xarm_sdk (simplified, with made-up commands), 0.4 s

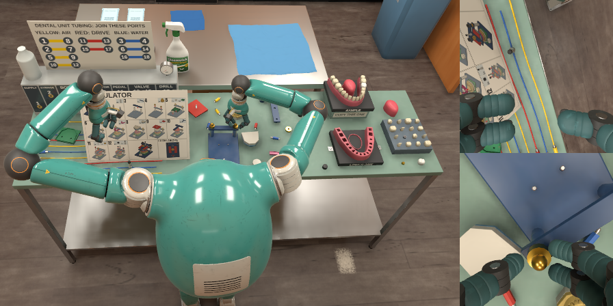R 449 -168 98, 1 0 -100, 63 78 1, 20, tips 0 -19 145, 12 18 147, -12 18 146. L 289 331 310, 0 0 -100, -91 41 0, 32, tips 0 25 129, 12 -24 130, -12 -24 130. Base. Camera -617 119 1387, 57 -15 -81, -17 -98 6
right.set_servo_cartesian([449.0, -167.7, 97.6, 179.7, 0.3, 141.3])
right.set_gripper_position(136)
right.move_thumb(0.0, -19.3, 145.3)
right.move_index(11.5, 18.4, 146.5)
right.move_middle(-11.5, 17.7, 146.4)
left.set_servo_cartesian([289.2, 330.6, 309.9, -179.8, 0.0, -114.3])
left.set_gripper_position(213)
left.move_thumb(0.0, 24.8, 129.4)
left.move_index(11.5, -24.1, 130.4)
left.move_middle(-11.5, -23.7, 130.3)
base.move(0.0, 0.0, 0.0)

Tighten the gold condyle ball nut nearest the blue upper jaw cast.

right.set_servo_cartesian([448.9, -167.4, 97.4, 179.7, 0.1, 143.8])
right.set_gripper_position(88)
right.move_thumb(0.0, -15.3, 145.3)
right.move_index(11.5, 13.9, 146.5)
right.move_middle(-11.5, 13.7, 146.4)
left.set_servo_cartesian([289.0, 330.5, 309.6, -179.8, 0.0, -114.3])
left.move_thumb(0.0, 25.4, 129.5)
left.move_index(11.5, -24.0, 130.4)
left.move_middle(-11.5, -24.4, 130.3)
base.move(0.2, -0.1, 0.0)
